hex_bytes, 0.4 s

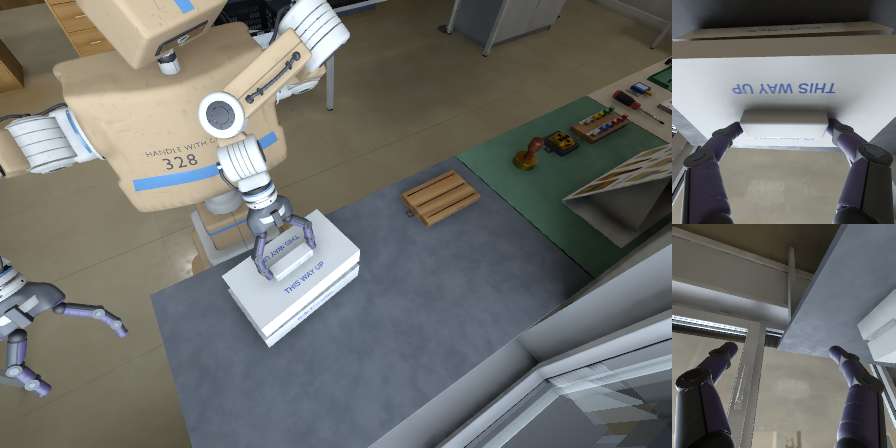R -406 567 125, 41 82 -40, 70 0 72, 108, tips 0 -63 146, 0 62 147. L -85 598 331, 28 91 -32, 75 0 66, 94, tips 0 55 146, 0 -55 146. Base. Camera 741, 2 82 57, 100 -2 0

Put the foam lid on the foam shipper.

7FE7FD80580080080023D80080080080080080083E7FA8828008008005FC800800800800800800800800800
